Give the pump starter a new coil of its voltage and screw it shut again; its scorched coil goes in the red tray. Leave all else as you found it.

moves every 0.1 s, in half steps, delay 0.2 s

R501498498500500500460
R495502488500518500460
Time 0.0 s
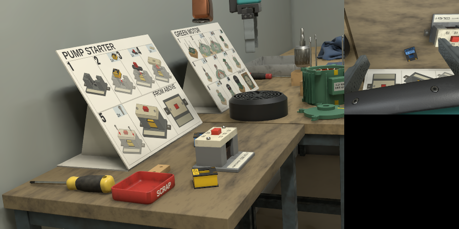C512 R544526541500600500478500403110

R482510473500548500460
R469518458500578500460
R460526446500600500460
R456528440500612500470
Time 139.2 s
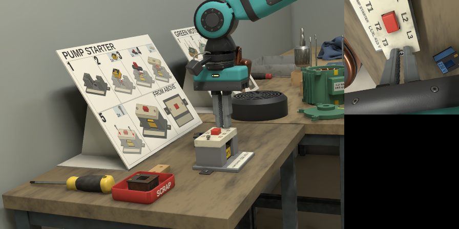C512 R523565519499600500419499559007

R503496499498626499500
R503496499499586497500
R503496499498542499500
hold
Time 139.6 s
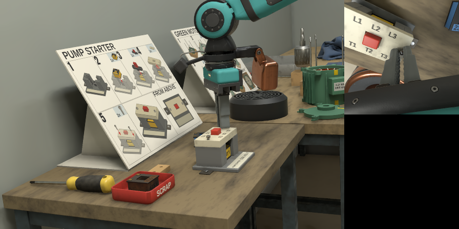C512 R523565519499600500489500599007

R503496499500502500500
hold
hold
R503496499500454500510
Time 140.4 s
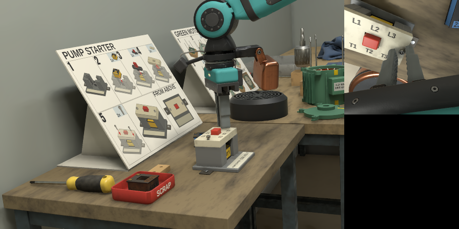C512 R523564519500600500473500596014

R500498500500366500500
R503498499502368501500
R503498499502368501500
R503498499502368501500
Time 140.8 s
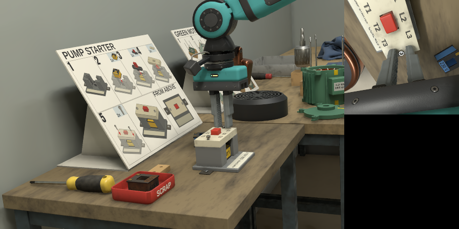C512 R523564519501600499411501545014

R501498498500368500500
R501498498499368502500
R501498498499368502500
R503496499499366502500
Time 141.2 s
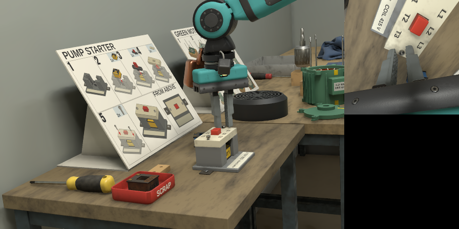C512 R523565519501600500407501464014

R502496501500366500500
R502496501500368500500
R502498501500368500500
R503498499500368500500
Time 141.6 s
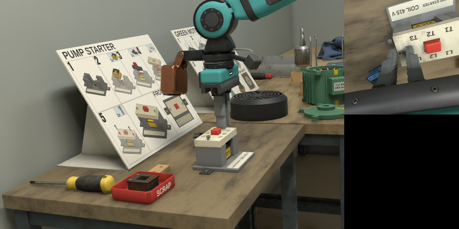C512 R523564519500600500464500407014

R501498498500368500500
R501498498500368500500
R500498500498366499500
R502498501498366499500
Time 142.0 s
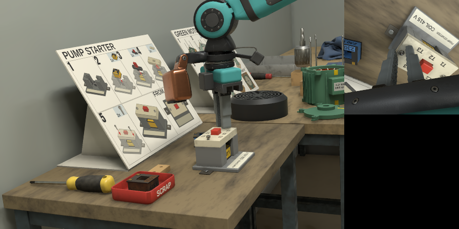C512 R523564519500600501544501410014

R502498501498368499500
R503498499500368500500
R501498498500368500500
R501496498500368500500
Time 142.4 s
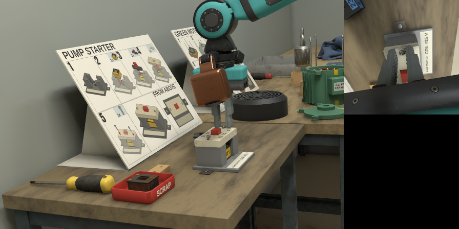C512 R523565519500600500596500473014

R501498498500368500500
R503498499500366500500
R503498499500374500500
R502496501500414500500
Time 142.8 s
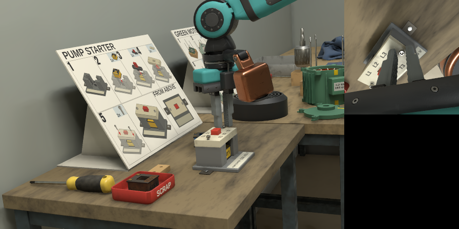C512 R523565519500600500585500553014

R500496500501466498485
R500498500501534498500
R503498499500588500500
R501498498500622500500
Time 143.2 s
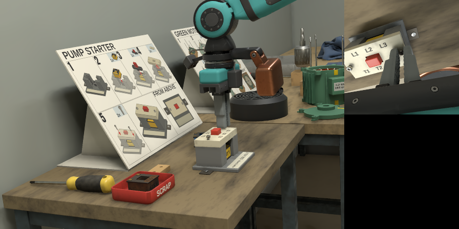C512 R523564519500600500553500585008

R503498499500632500500
R503498499500634500500
R503498499499634502500
R503498499499634502500
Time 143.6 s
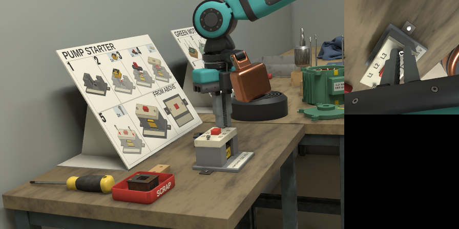C512 R523564519501600500596499528007

R503498499500632500500
R503498499500632500500
R503498499502632501500
R503498499502634501500
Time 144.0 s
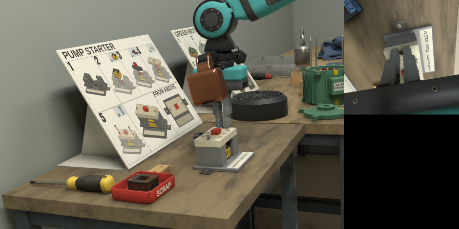C512 R523564519500600500585500448007

R503498499502632501500
R503498499500632500500
R503498499500632500500
R503498499500634500500
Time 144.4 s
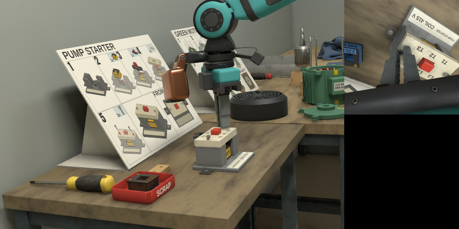C512 R523564519500600500519500402007

R503498499500634500500
R503498499500632500500
R503498499501632498500
R503498499501632498500
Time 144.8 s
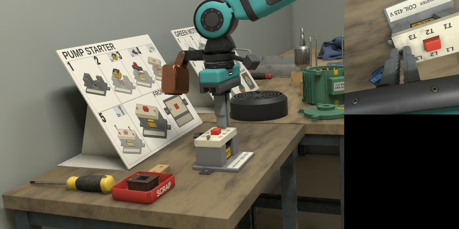C512 R523564519500600500440499420007

R503498499501632498500
R503498499501632498500
R503498499501634498500
R503498499501634498500
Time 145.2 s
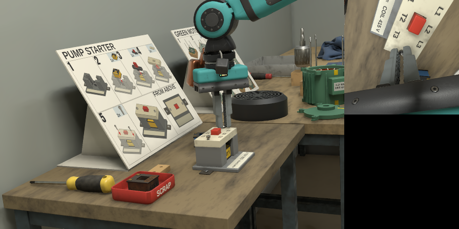C512 R523564519500600500400500490007

R503498499500632500500
R503498499500632500500
R503498499498632499500
R503498499498632499500
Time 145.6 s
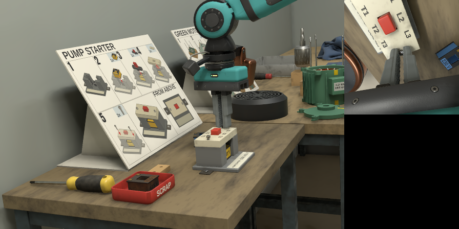C512 R523565519499600500426499567007

R503498499498626499500
R503498499498588499500
hold
hold
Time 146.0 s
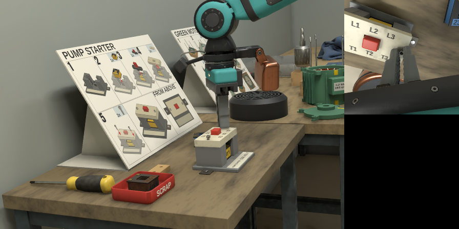C512 R523565519499600500497500600007

hold
hold
R503498499501454498510
R503498499501408498507
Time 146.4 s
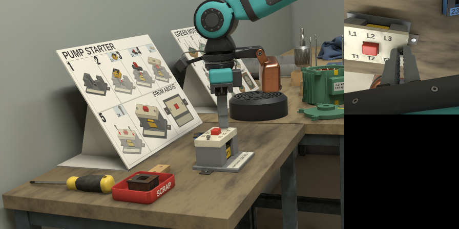C512 R523565519500600500507500600007

R501498498500374500500
R500498500500366500500
R500498500500366500500
R503498499500366500500
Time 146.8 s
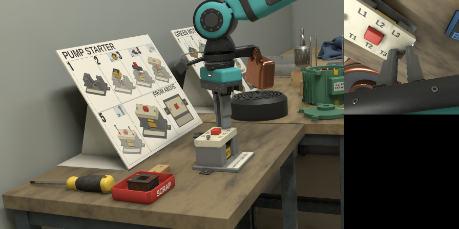C512 R523565519500600500454500589014

R503498499500368500500
R503498499499368502500
R501498498499368502500
R501498498499368502500
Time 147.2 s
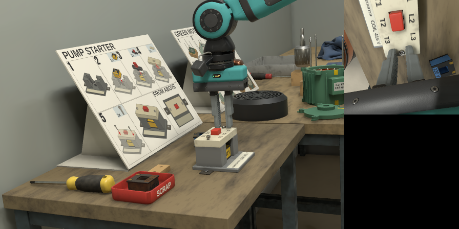C512 R523565519501600500403501526014

R503496499502366501500
R502496501502366501500
R502496501499368502500
R500498500499368502500
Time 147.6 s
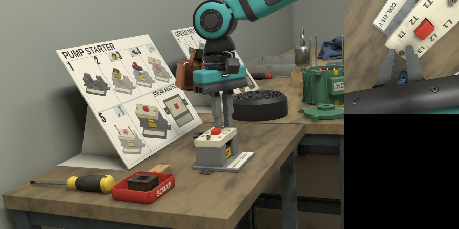C512 R523565519501600500416501445014

R503498499500368500500
R503498499500368500500
R503498499500368500500
R500498500498368499500
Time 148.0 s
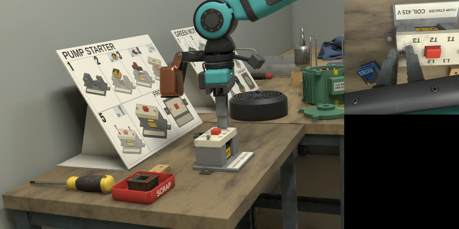C512 R523565519500600501484501401014

R500498500500366500500
R500498500500366500500
R503498499500368500500
R503496499498368499500
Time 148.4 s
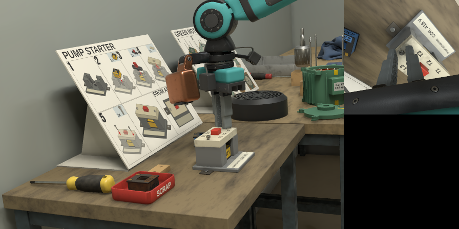C512 R522565519500600501562500422014

R503498499498368499500
R500498500498366499500
R501498498500368500500
R501498498500368500500
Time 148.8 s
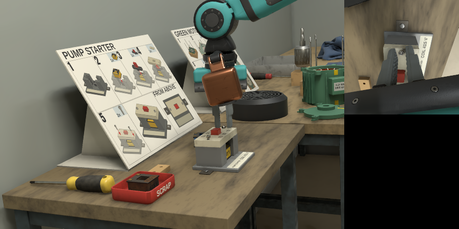C512 R523565519500600500600500493014

R503498499500368500500
R502498501500374500500
R502498501500414500500
R501496498500466500485
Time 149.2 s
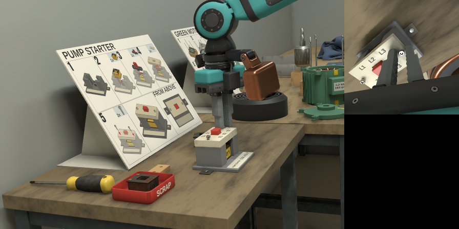C512 R523565519500600500572500569014

R501496498501534498500
R501496498501588498500
R503496499500622500500
R503496499502632501500
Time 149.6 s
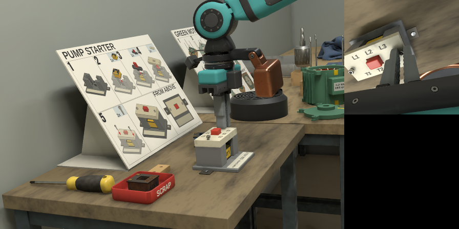C512 R523565519500600500563500578007

R503496499502634501500
R501496498500632500500
R501496498499632502500
R501496498499632502500
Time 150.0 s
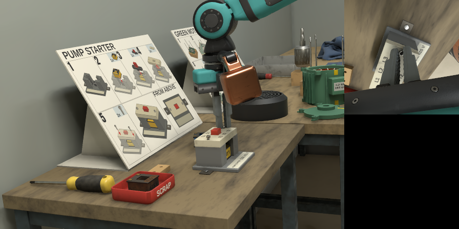C512 R523565519500600501600499508007

R503496499501634503500
R503496499501634503500
R503496499500632500500
R503496499500632500500
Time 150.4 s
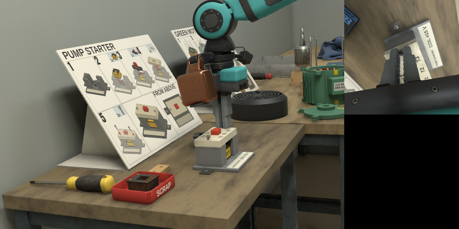C512 R523565519500600500573500431007

R503496499500632500500
R503496499502632501500
R503496499502632501500
R503496499500634500500
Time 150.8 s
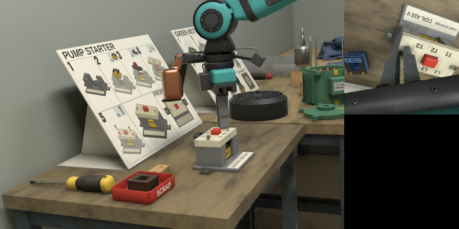C512 R523565519500600500498500400007

R501496498500634500500
R501496498500634500500
R500496500501632498500
R502496501501632498500
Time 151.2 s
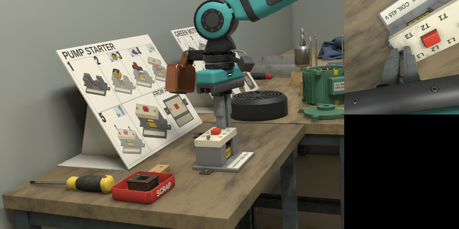C512 R523565519500600499425499434007

R502498501501632498500
R503498499500634500500
R501498498500634500500
R501498498500634500500
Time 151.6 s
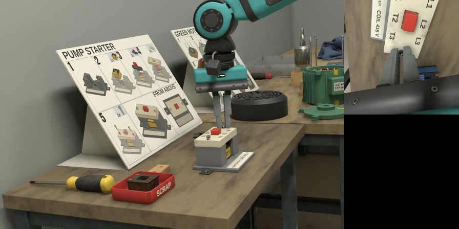C512 R523565519500600500401500511007

R503498499501632498500
R503498499501632498500
R503498499498634499500
R501498498498626499500
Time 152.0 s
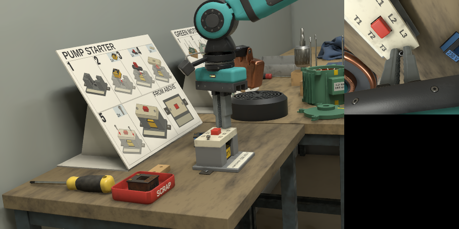C512 R523565519500600500441499581007

R501498498498588499500
hold
R503498499500512500500
hold
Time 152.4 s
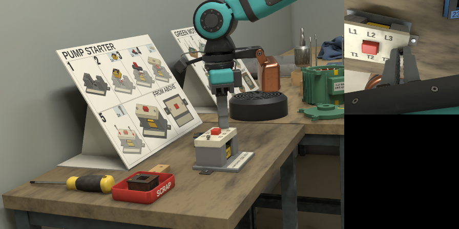C512 R523565519500600500505500600007

hold
R503498499500500500510
R503498499500500500508
hold
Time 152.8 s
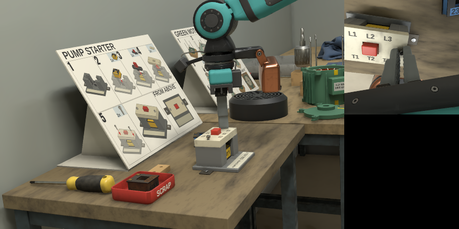C512 R523565519500600500507500600008

hold
R500496500500492500500
R500488500500454500500
R501480498500412500500
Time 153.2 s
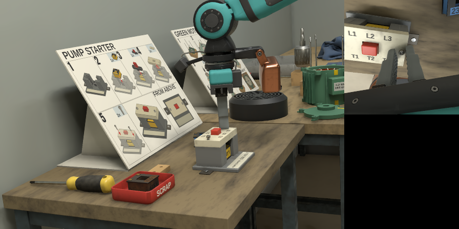C512 R523565519500600500507500600015

R503474499500384500500
R501474498500374500500
R499476497500372500500
R499478493500372500500
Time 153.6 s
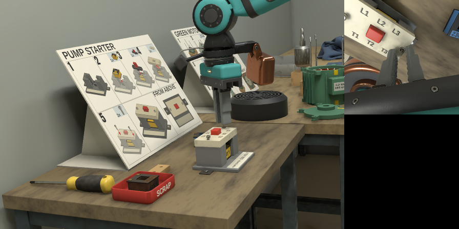C512 R523562519501600500456500590015

R495484487499372502500
R493490479499372502500
R488494474499370502500
R487496471502372501500
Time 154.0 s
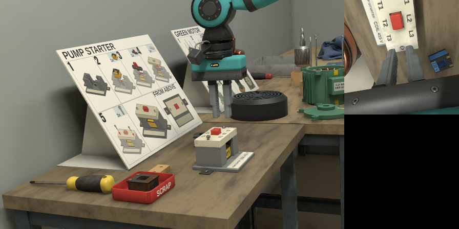C512 R522559517500600500405501530015

R487496471500372500500
R488498470499372502500
R486498469499372502500
R487498471499372502500
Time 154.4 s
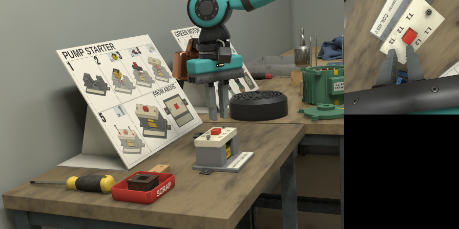C512 R520558512501600500412501452015

R486498471500372500500
R487498471500372500500
R488498470500372500500
R487498471497372501500
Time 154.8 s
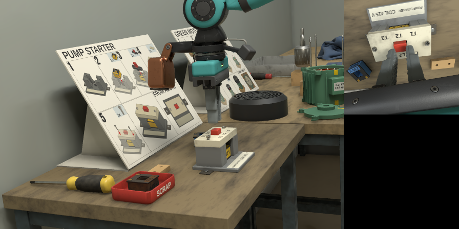C512 R517558507500600501474501403015

R486498471498372499500
R487498471498372499500
R490500475500372500500
R493502479499372502500
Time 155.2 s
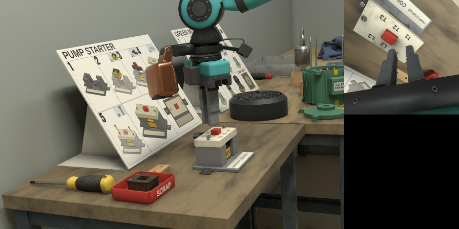C512 R514558502500600500552500414015

R494504486498372499500
R497506492498372499500
R500508496500372500500
R501508498500372500500
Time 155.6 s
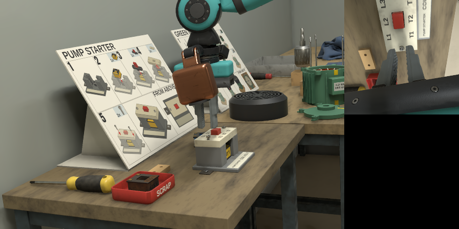C512 R513559498500600500598500478015

R503510499500372500500
R502512501500376500500
R502512501500400500500
R502512501500430500500
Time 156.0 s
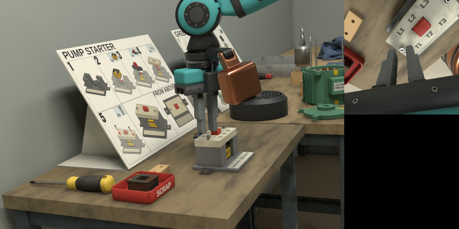C512 R512561498500600500584500555015

R500508500500464500500
hold
R503498499
R503498499500500500500
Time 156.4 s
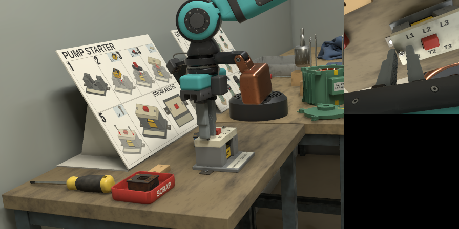C512 R512564498500600500555501584015

hold
R502498501500508500485
R502496501500546500500
R503496499500590500500
R503496499500622500500
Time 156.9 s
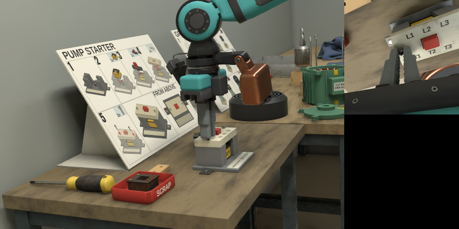C512 R513564498500600500557500582007

R501496498500632500500
R501496498500634500500
R500496500500634500500
R500496500499634502500
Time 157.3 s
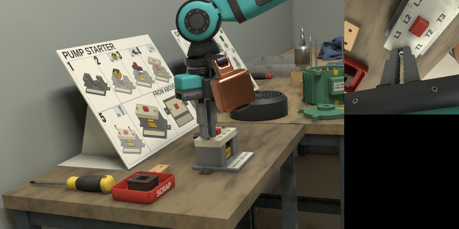C512 R513564498500600500597500523007

R500496500499634502500
R500496500501632503500
R500496500501632503500
R500496500501634503500
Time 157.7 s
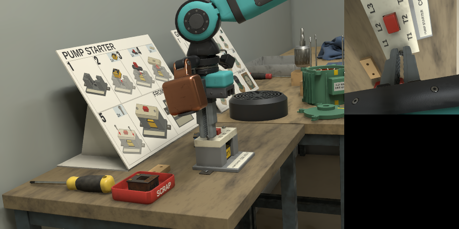C512 R513564498501600500582499443007

R500496500501634503500
R500496500502634501500
R500496500502632501500
R500496500502634501500
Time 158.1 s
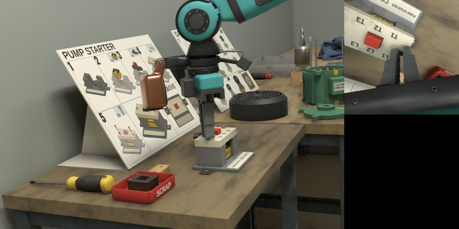C512 R513564498500600500513500401007

R500496500502634501500
R500496500502634501500
R500496500502632501500
R500496500502632501500
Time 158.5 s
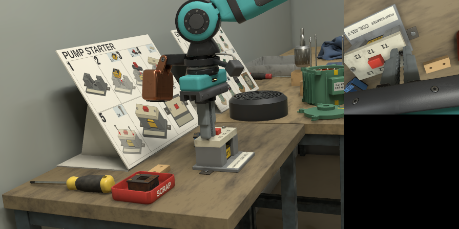C512 R513564498501600500435500424007

R500496500500634500500
R502496501500634500500
R502496501500634500500
R502496501502634501500
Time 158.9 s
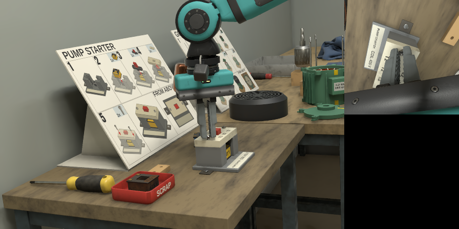C512 R513564498500600500400500498007

R502496501500634500500
R500496500500634500500
R502496501500626500500
R502496501500586500500
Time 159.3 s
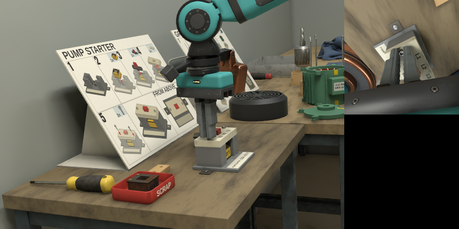C512 R513564498500600500432500573007

R502496501500542500500
hold
hold
hold
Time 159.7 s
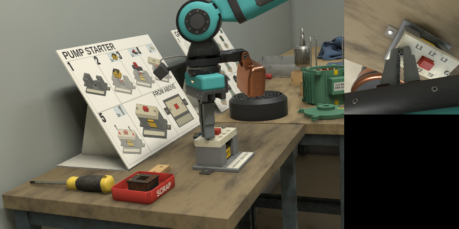C512 R513564498500600500474500596007

R502496501500456500510
R502496501500410500508
R503498499500378500500
R501498498500372500500
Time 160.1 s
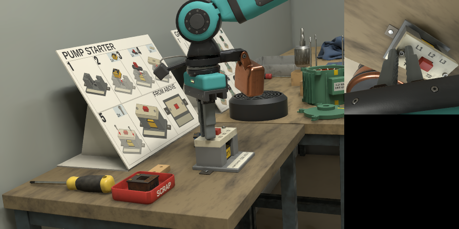C512 R513564498500600500461500592016

R501498498500372500500
R500498500500372500500
R502498501500372500500
R502498501500372500500
